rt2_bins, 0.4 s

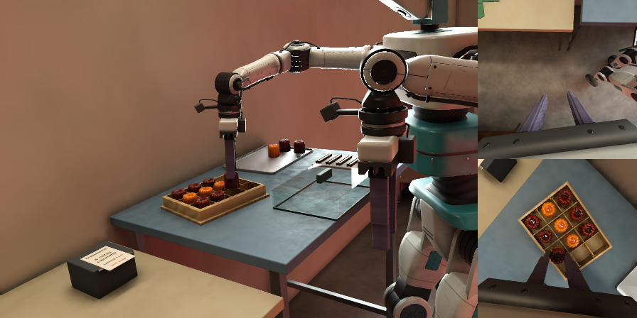R 592 -135 100, 8 -1 -100, -13 -99 0, 37. L 363 490 169, 0 0 -100, -51 -86 0, 50. Base. Camera 598 1148 508, -2 -96 -28, -99 5 -10

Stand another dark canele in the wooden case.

0 127 128 101 129 127 128 183 128 128 128 128 128 128 155 128 128 128
